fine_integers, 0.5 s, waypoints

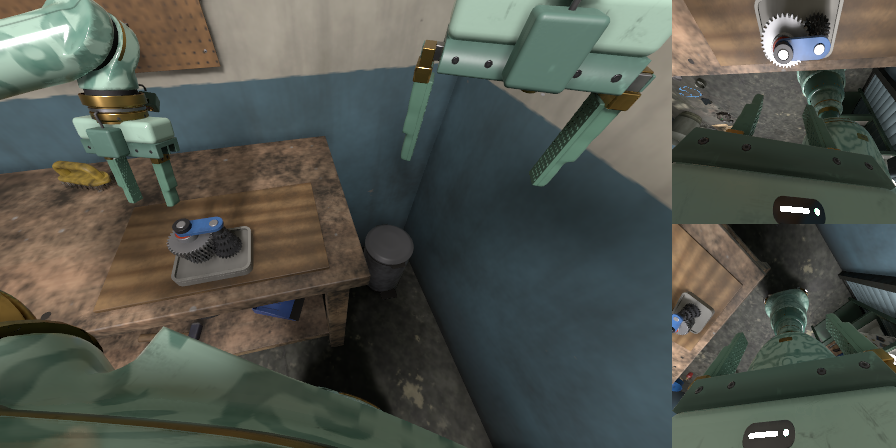R 346 -38 399, 0 0 -100, 0 -100 0, 110. L 298 404 252, -33 -6 -94, 21 -98 -1, 56. Base. Camera 120 24 543, 59 20 -78, 32 -95 0
34596,-3849,39936,-31416,-5,24,11000,29833,40424,25195,30500,3263,-5327,5611,0,0,0

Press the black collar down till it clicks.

done
